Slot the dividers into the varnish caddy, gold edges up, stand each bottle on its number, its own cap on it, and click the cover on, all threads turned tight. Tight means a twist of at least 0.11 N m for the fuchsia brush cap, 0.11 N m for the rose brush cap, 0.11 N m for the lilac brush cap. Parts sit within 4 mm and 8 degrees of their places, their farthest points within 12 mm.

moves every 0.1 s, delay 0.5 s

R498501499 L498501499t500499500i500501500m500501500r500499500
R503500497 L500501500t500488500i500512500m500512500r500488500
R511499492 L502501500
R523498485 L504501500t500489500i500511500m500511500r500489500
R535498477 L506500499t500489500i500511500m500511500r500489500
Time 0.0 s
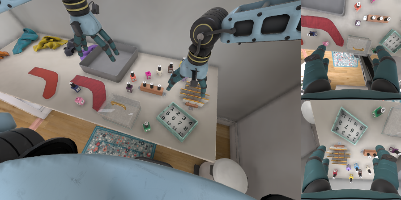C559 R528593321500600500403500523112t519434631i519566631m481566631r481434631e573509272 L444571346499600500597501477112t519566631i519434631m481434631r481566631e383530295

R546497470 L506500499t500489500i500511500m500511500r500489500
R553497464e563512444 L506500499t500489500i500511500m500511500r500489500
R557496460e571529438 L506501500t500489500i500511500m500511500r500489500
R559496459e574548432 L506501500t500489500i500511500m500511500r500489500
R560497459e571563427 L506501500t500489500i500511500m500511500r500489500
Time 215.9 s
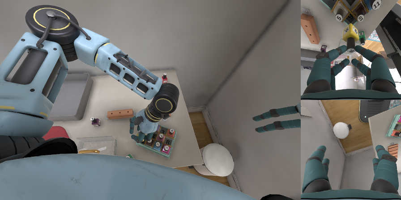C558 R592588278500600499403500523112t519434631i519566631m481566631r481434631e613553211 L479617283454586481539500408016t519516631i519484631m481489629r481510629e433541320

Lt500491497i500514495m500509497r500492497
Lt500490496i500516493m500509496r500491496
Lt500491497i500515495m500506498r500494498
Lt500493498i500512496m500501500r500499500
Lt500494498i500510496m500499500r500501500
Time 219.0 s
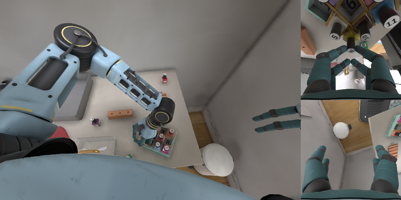C558 R592588278500600499403500523112t519434631i519566631m481566631r481434631e613553211 L479636284453587482538501407015t519516631i519484631m481492628r481507628e438550321

Li500508497
hold
Lt500494498i500510496m500502499r500499499
Lr500498499
Lm500502499
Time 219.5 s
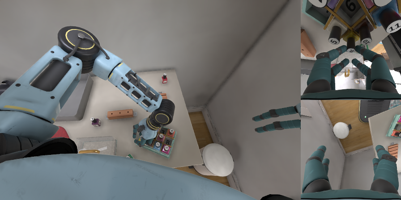C558 R592588278500600499403500523112t519434631i519566631m481566631r481434631e613553211 L479639284453586482537501407016t519516631i519484631m481489629r481510629e439552320

Lt500493498i500511496m500502499r500498499
hold
Lt500497499i500506498m500501500
L498503501t500500499i500499500m500499500r500501500
Lt500502500i500498500m500497501r500503501
Lt500504500i500496500m500494501r500505501
L498496500t500511501i500490500m500487502r500514502
L498486500t500510500m500486502r500515502
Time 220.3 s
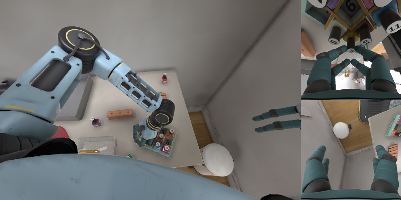C558 R592588278500600499403500523112t519434631i519566631m481566631r481434631e613553211 L479639284453586482537501407015t519516631i519484631m481491628r481507628e439552321

L500476505500506500500t500506500i500493500m500488502r500513502
L503469515500516500500r500508501
L509469529500526500500m500496501r500505501
L514476544500534500500
L518484555500539501500m500498500
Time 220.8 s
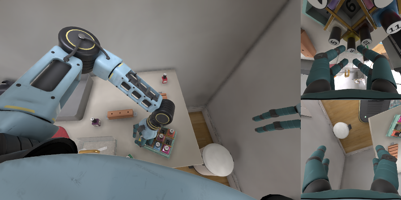C558 R592588278500600499403500523112t519434631i519566631m481566631r481434631e613553211 L479638284453586482537501407029t519524631i519478631m481484629r481515629e439552320

L521491561500542501500e535489492
L522496564501543500500r500501500
L522498565501544500500
L521499565501544500500
L521499565501544500500
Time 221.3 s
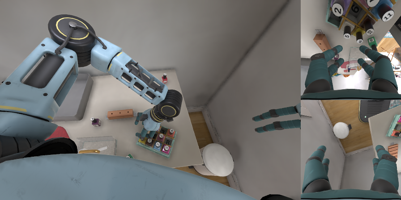C558 R592588278500600500403500523112t519434631i519566631m481566631r481434631e613553211 L483627294450587495510500400038t519527631i519473631m481474631r481526631e440546320

L521500566501544500500e517495495
L521500566501544499500e515496496
L521500567501545499500e512498497
L521500567501545499500e509500498
L521500567501545499500
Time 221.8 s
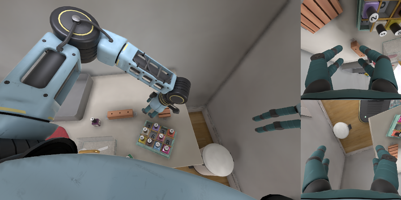C558 R592588278500600499403500523112t519434631i519566631m481566631r481434631e613553211 L492625320456587523453499412038t519527631i519473631m481473631r481527631e444542319

L520500567501544499500
L520500567502544499500
L520500567502544499500
L520501567502544499500e513519500
L520505566501544499500
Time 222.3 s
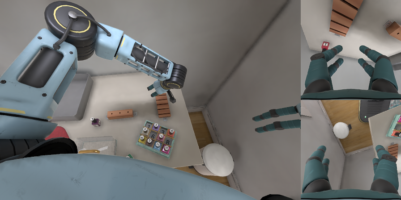C558 R592588278500600500403500523112t519434631i519566631m481566631r481434631e613553211 L502625346477587543411499454038t519527631i519473631m481473631r481527631e443539319

L518511562501542499500
L515519553502539499500
L509525538502531498500
L503527522502521498500
L499522509
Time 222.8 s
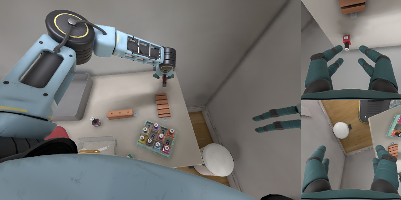C558 R592588278500600500403500523112t519434631i519566631m481566631r481434631e613553211 L512625373505587549401499511038t519527631i519473631m481473631r481527631e440544320

hold
L497507499
hold
hold
hold
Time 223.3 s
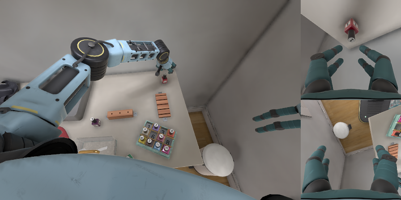C559 R592588277500600500403500523112t519434631i519566631m481566631r481434631e613554211 L517632390526587542415500553038t519527631i519473631m481473631r481527631e444558319

hold
hold
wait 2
L498500497
hold
L498500497
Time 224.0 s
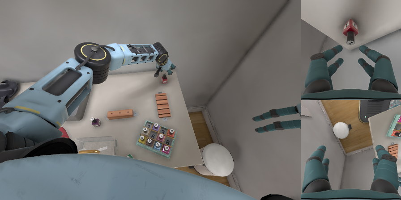C558 R592588278500600499403500523112t519434631i519566631m481566631r481434631e613554211 L518635390527587542416500555038t519527631i519473631m481473631r481527631e445561319

L498500497
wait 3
L497510498t500488500i500512500m500512500r500488500
L497519498t500497499i500505499m500504499r500496499
L497520498t500493498i500512497m500512497r500488497
L497514498t500495500i500505500m500505500r500495500
Lt500497501i500503501m500503501r500497501
L497503497t500498501i500502501m500502501r500498501
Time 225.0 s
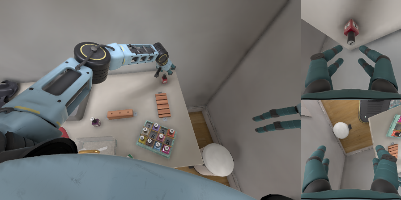C558 R592588278500600499403500523112t519434631i519566631m481566631r481434631e613554211 L518635390527587542416500555038t519527631i519473631m481473631r481527631e445561319

Lt500498499i500505498m500504499r500496499
Lt500492497i500513495m500513495r500488495
Lt500487495i500520491m500519491r500481491
Lt500488495
L497499498t500486495i500521491m500512495r500488495
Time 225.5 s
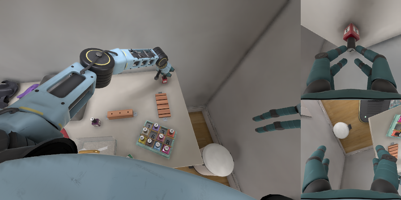C558 R592588278500600499403500523112t519434631i519566631m481566631r481434631e613553211 L518640390527587542416500555018t519518631i519483631m481483630r481516630e447565317

L497497498500499500500m500511495r500489495
L497489498500497500500
L497480495500493500500
L495472486500484500500t500488496i500520492m500509496r500491496e509469503
L492469475500475500500i500518492m500508496r500492496
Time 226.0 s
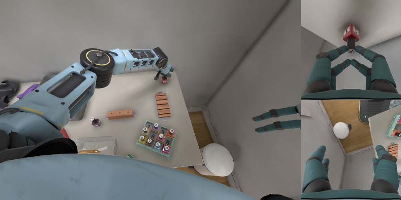C558 R592588278500600499403500523112t519434631i519566631m481566631r481434631e613553211 L517641390527587542416500555015t519516630i519485630m481494627r481506626e447565317

L486470462500465501500t500489496i500517493m500507497r500493497
L481474453500459501500t500490496i500516493m500506497r500494497
L478478447500455501500t500491497i500515494m500505498r500495498e519464494
L477482444501454500500i500514494m500504498
L477485442501453501500r500496498
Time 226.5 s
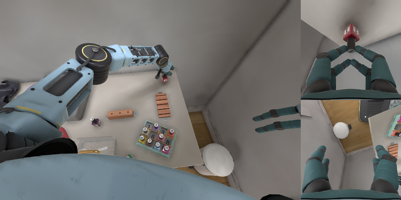C559 R592588277500600499403500523112t519434631i519566631m481566631r481434631e613554211 L517636389524587543413500549014t519516630i519485630m481494627r481506627e445560319

L477487441500453501500t500492497i500513495
L477487441500453501500m500503498
L478487441500453501500m500503499r500497499e530494491
L478488441500453501500e530495491
L477488441499453501500
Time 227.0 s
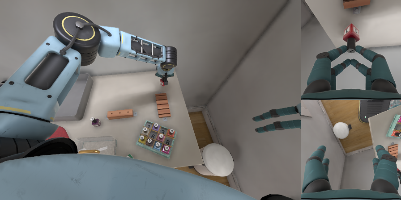C558 R592588278500600499403500523112t519434631i519566631m481566631r481434631e613553211 L512625371499587550400501498015t519516630i519485631m481494627r481506627e443543319

L477488441499453501500
L477488442499453501500
L477487442499453501500e516501496
L477488442499453502500e512501497
L477490442499453501500e508500498
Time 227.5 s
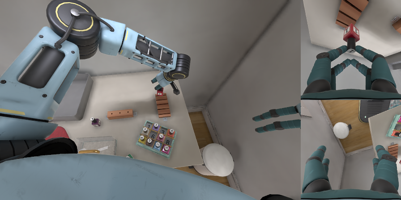C558 R592588278500600499403500523112t519434631i519566631m481566631r481434631e613553211 L503620348470587540421501439015t519516630i519485631m481493628r481506628e446537318

L476493443499454501500e503502500
L478500447499457501500e501505501
L480507455499461501500e504507501
L485513468499469501500e507510501
L491515481499478501500
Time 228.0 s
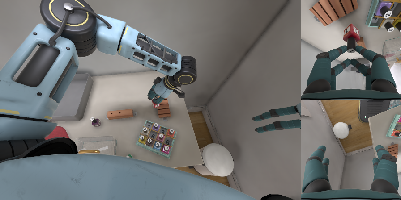C558 R592588278500600499403500523112t519434631i519566631m481566631r481434631e613553211 L495615325453587514473501404015t519516630i519485631m481493628r481507628e445536318

L495512490499487500500
L497507496499493500500i500512496
hold
hold
Lt500493498i500513495m500503499r500497499
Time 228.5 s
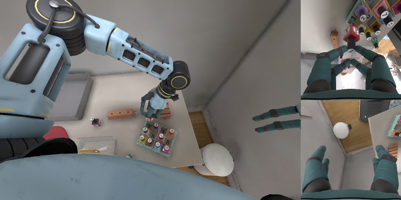C558 R592588278500600500403500523112t519434631i519566631m481566631r481434631e614553211 L487615305452587487528501404015t519516630i519485631m481493628r481507628e439536319

hold
hold
hold
Lt500493498i500511496m500501499r500499499
L497502501t500494498i500510496
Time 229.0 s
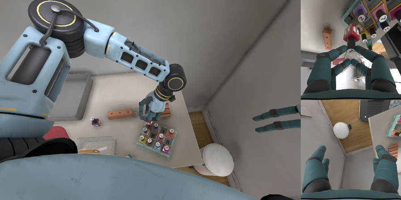C558 R592588278500600499403500523112t519434631i519566631m481566631r481434631e613553211 L487618302454587480539500408015t519516630i519485631m481493628r481507628e437538319

hold
Lm500501500r500499500
Lt500493498i500511496m500502500r500498500
Li500512495m500503499r500497499
hold
Li500511496m500501499r500498499
L497503500t500494498i500509497r500500499
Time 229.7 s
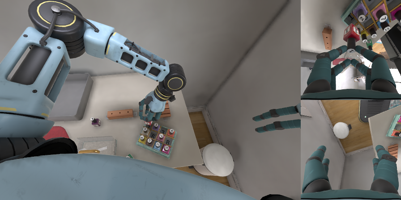C558 R592588278500600499403500523112t519434631i519566631m481566631r481434631e613553211 L487618303454587480539500408015t519517631i519485631m481493628r481507628e437538319

L497511500501502501500t500495498i500508497m500499500r500501500
L497522501502503501500
L497529500t500494498i500510496m500501500r500498500
L497531500t500492497i500513495m500504498r500496498
L497530500t500491497i500514494m500506498r500494498
L498528500t500490497i500515494
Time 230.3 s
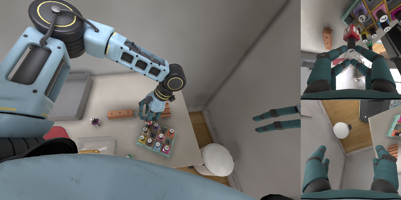C558 R592588278500600499403500523112t519434631i519566631m481566631r481434631e613553211 L486618303454587480539500408015t519517631i519485631m481493628r481507628e437538319

L498525500r500495498
L498522500501500500500t500491497i500514494
L498516500t500492498i500513495m500503499r500497499
Lt500493498i500512496m500502499r500498499
Lt500494498i500510496m500501499r500499499
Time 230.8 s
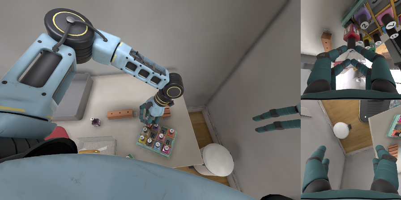C558 R592588278500600500403500523112t519434631i519566631m481566631r481434631e613553211 L486628303452586483537502407015t519517630i519485631m481493628r481507628e440543320

Li500509497m500499500r500501500
Lt500495499i500508498m500498501r500502501
hold
Li500509497m500500501r500500501
Li500508497m500499500r500501500
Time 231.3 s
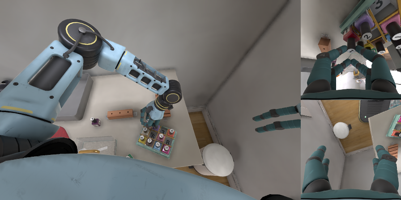C558 R592588278500600500403500523112t519434631i519566631m481566631r481434631e613553211 L486635303452586483537502407015t519517631i519485631m481493628r481507628e443548320

Lt500497499i500506498m500498501r500502501
Li500505498m500497501r500503501
L497502500t500498499i500504498m500496501r500504501
L497506500i500503499
L497511500t500498500i500503499m500497501r500503501
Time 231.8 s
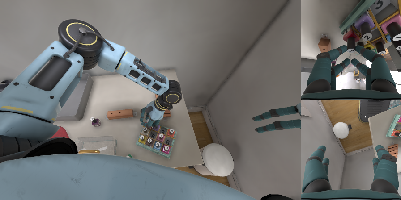C558 R592588278500600499403500523112t519434631i519566631m481566631r481434631e613553211 L486636303452586483537502407016t519517631i519485631m481492629r481508629e443548320

L498511500500501499500t500496499i500506498m500502500r500498500
L498507500t500493498i500511496m500507498r500493498e519503496
Lm500506497r500494497
Lt500494498i500509497m500503499r500497499
Lt500496499i500507498m500499501r500501501
Li500506498m500497501r500503501
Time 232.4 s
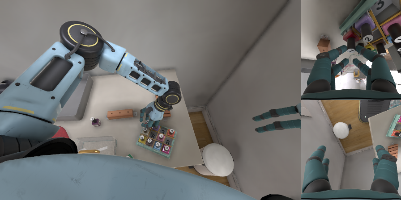C558 R592588278500600500403500523112t519434631i519566631m481566631r481434631e613553211 L486637303452586483537502407017t519517631i519484631m481487630r481513630e443549320

Lt500497499i500505498m500497501r500504501
Li500504499m500497501
Lt500498499m500497501r500503501
Li500504499
Li500503499m500499500r500501500
L498502500t500499500i500501500m500501500r500499500
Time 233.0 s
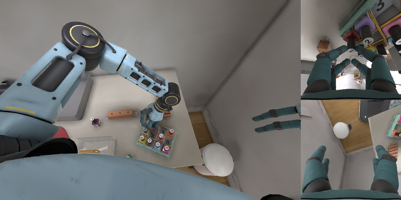C558 R592588278500600500403500523112t519434631i519566631m481566631r481434631e613553211 L486639303453587483536502407016t519517631i519484631m481491629r481509629e444549320

L498503500t500501500i500499500m500500499r500500499
Lt500503500i500497500m500498500r500503500
L498501500t500505500i500495500m500495500r500505500
L497494500t500510500i500489500m500487501r500513501
L497484500t500507500i500491500m500487501r500512501
L497472500
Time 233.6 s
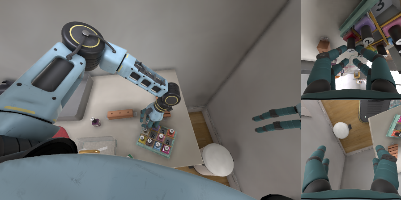C558 R592588278500600500403500523112t519434631i519566631m481566631r481434631e613553211 L486639303453587483536502407017t519517631i519484631m481488630r481512630e444549320

L498464500
L498466500i500500499m500497500r500503500
L498473500
L497483500
hold
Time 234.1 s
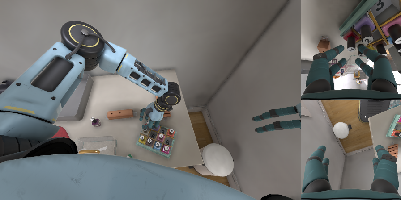C558 R592588278500600499403500523112t519434631i519566631m481566631r481434631e613553211 L486637303453587484536502407035t519526631i519475632m481479631r481521630e443548320

hold
hold
hold
B499500501
B493497508
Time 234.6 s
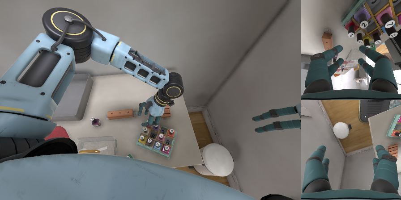C558 R592588278500600500403500523112t519434631i519566631m481566631r481434631e613554211 L486625303453587484536502407037t519527631i519473631m481473631r481527631e439542320

B483491521
B471484536
B460479548
B452474558
B448471564
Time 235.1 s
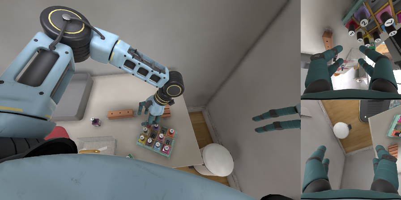C559 R592588278500600499403500523112t519434631i519566631m481566631r481434631e613553211 L486624303453587483536502407037t519527631i519474631m481473631r481527631e439542320

B447471566
B449472563
L498502502 B453474558
B460478549
B470484537
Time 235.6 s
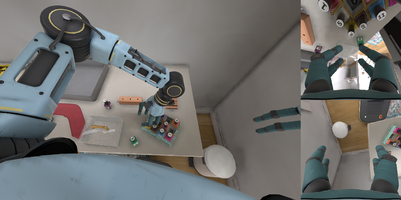C558 R592588277500600500403500523112t519434631i519566631m481566631r481434631e613554210 L486624302453587484536502407037t519527631i519474631m481473631r481527631e442542324

B481490523
B493496509
hold
hold
hold
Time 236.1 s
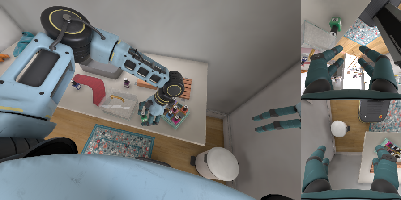C558 R592588278500600500403500523112t519434631i519566631m481566631r481434631e613553213 L486624303453587484536502407037t519527631i519474631m481473631r481527631e440542324

hold
R498500495 L498499495
L498500497e515511499
Le510525501
Le505537502
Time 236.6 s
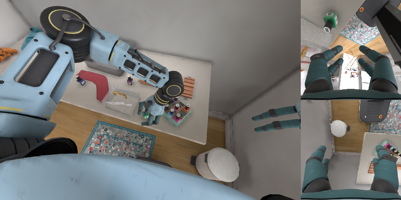C559 R592589278500600499403500523112t519434631i519566631m481566631r481434631e614553211 L486625303453587483536501407037t519527631i519474631m481473631r481527631e439542319

Le502545501
Re497510490 Le505547498
hold
hold
hold
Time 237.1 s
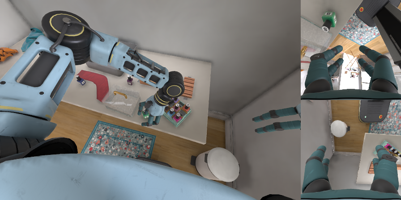C558 R592589277500600500403500523112t519434631i519566631m481566631r481434631e613554211 L486624302453587484536502407037t519527631i519474631m481473631r481527631e438544320

hold
hold
L497500501
L491495504500503500500
L484489510500507500500e509482501
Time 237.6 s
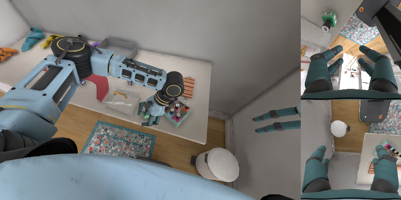C558 R592589277500600499403500523112t519434631i519566631m481566631r481434631e613554211 L486624302453587483536502407037t519527631i519474631m481473631r481527631e433558321

Re497510488 L470487520500512500500e500468501
L456488531500517500500e489465500
Re497511491 L443493540500521500500e474473499
L435496546500524500500e465481495
L430498549500525500500e459483491
L427500550500526501500
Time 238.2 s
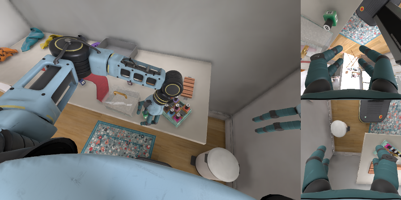C558 R592589277500600499403500523112t519434631i519566631m481566631r481434631e613554211 L484623303452587485533502406037t519527631i519474631m481473631r481527631e431557321

L427501551500526501500
L427501551500527501500
L426501551500527501500
L426501551500527501500
L425501551501527501500
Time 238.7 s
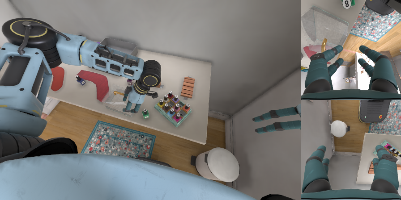C558 R592588277500600499403500523112t519434631i519566631m481566631r481434631e613554211 L464619319451587498506501400037t519527631i519474631m481473631r481527631e414546318

L426501552501527501500
L426501552501527501500
L426501552501527501500
L426501551501527501500
L425501552501527501500
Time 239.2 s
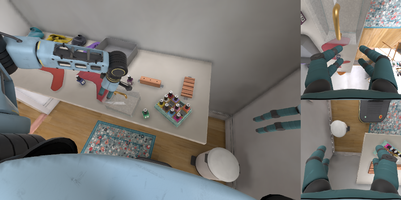C558 R592588277500600500403500523112t519434631i519566631m481566631r481434631e614554211 L436619339453587515470500404037t519527631i519474631m481473631r481527631e390544307

L425501552501527501500
L425502552501527501500
L426509552501526501500
L429517550501526501500
L439530543501524501500
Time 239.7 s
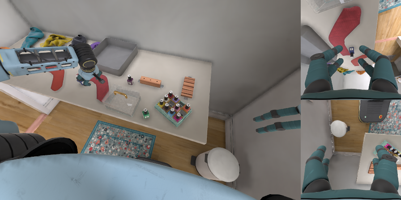C558 R592588277500600500403500523112t519434631i519566631m481566631r481434631e614554211 L408619360462587530438500421037t519527631i519474631m481473631r481527631e375548291

L453539534501521501500
L469539522501515501500
L482534512501510501500
L491523506501505500500
hold
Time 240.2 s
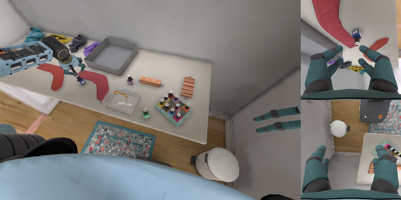C558 R593588277500600500403500523112t519434631i519566631m481566631r481434631e614554211 L380621381475587542414500448037t519527631i519474631m481473631r481527631e373550288

hold
hold
hold
hold
L497504502
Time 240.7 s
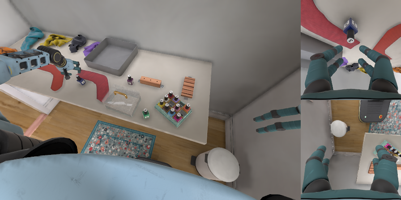C559 R593588277500600500403500523112t519434631i519566631m481566631r481434631e614554210 L369633389483587547406499467037t519527631i519474631m481473631r481527631e378555295

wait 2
L497513502t500488500i500511500m500512500r500489500
L497522501
L497523501500499500500t500495500i500505500m500505500r500495500
L497518502t500495498i500508498m500508498r500492498
Lt500490496i500515495m500515495r500485495
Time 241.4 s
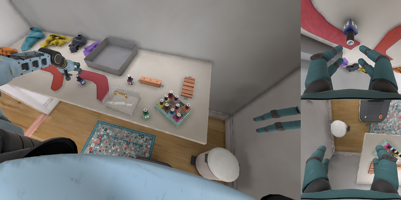C558 R593588277500600500403500523112t519434631i519566631m481566631r481434631e614554211 L369634389483586547406500467037t519527631i519474631m481473631r481527631e379556295

Lt500484494i500523491m500523491r500477491
Li500521491
Li500521491
Lt500487495i500519492m500508496r500492496
Lt500489496i500518493m500507497r500494497
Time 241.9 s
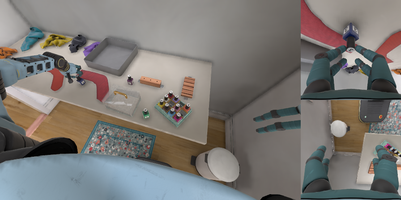C558 R593588277500600500403500523112t519434631i519566631m481566631r481434631e614554211 L369640388482586548406499466017t519517631i519483630m481484630r481517630e380558297

L496503503i500516494m500505498r500495498
L497500503t500490497i500515494r500496498
L497491503499501499500t500491497m500504498
L499479502i500514495r500497499
L505464499499502499500t500492497i500513495m500502498r500498499e485478483
L514452496500503499500i500512496m500501499r500499500e482477478
L532448490500504499500t500493498i500511496r500499500e482479474
L549452485500505500500m500501500e485485476
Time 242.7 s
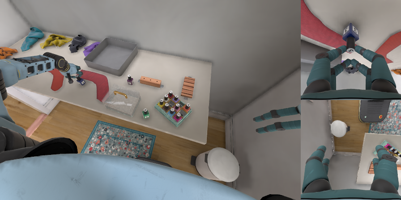C558 R593588277500600499403500523112t519434631i519566631m481566631r481434631e614554211 L369640388482586548406499466015t519515630i519484630m481494628r481506627e380558297

L564464481500505500500e489489482
L573476478500505500500m500501500r500499500e495492491
L578486476500505499500t500494498i500510497m500501500r500501500e501493501
L581491475499505499500t500495498i500509497m500499500
L582494474499505499500i500508497r500502500
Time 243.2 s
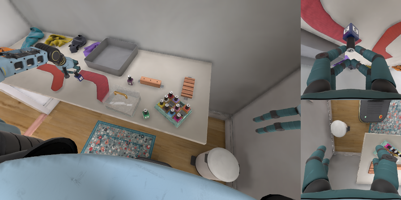C558 R593589277500600499403500523112t519434631i519566631m481566631r481434631e614555210 L374626387484587548405500469015t519515630i519484631m481493627r481507628e375553291

L582494474500505499500t500495499m500498501
L582495474500505499500i500509497m500499500r500500501
L582495474500505499500t500493498i500512496m500503499r500497499e531486539
L582495474499505499500m500503499
L582496473499505500500t500494498i500510497m500501500r500499500
